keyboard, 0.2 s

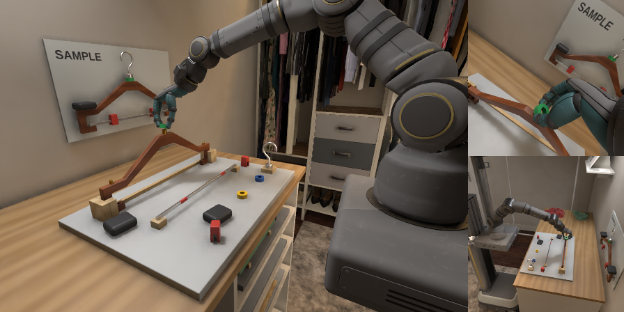R -194 131 646, -12 97 -23, -88 0 48, 19, tips 13 22 105, 18 52 106, 3 55 106. Base. Camera 1166, 0 33 94, 100 0 0

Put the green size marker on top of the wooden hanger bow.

> f2 s1 x15
